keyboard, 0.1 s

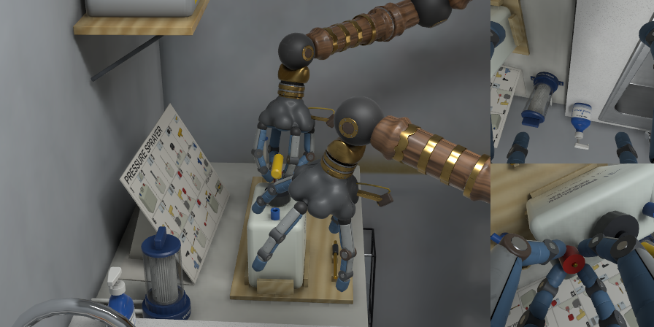R 55 873 1651, -15 95 -29, -94 -23 -26, 28, tips 0 -24 179, 24 -1 179, -1 23 179, -24 0 179. L 77 816 1273, -34 93 15, 66 35 -67, 195, tips 0 110 179, 110 0 179, 0 -110 179, -110 0 179. Base. Camera 1084, -1 45 89, 100 3 0

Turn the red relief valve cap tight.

R> a1 w1 q8 z4 thumb 0 -1 0 middle 0 2 0 ring -2 0 0
